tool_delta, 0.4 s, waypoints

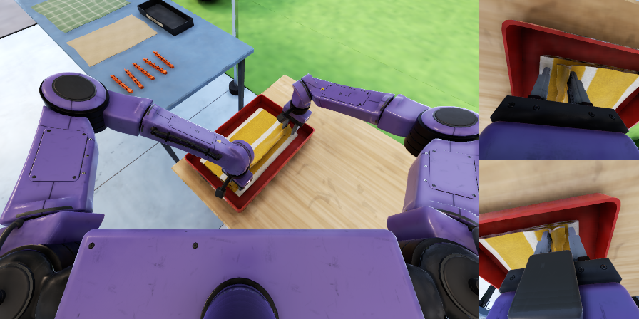R 213 628 452, 0 100 0, 74 0 -67, 36. L -9 627 209, 0 100 0, -74 0 68, 36. Base. Head 0 64. Camera 665, 0 90 44, 100 0 0

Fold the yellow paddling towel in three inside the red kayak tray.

R500492498500500501488 L499508499501500499486 B500500500 E500500
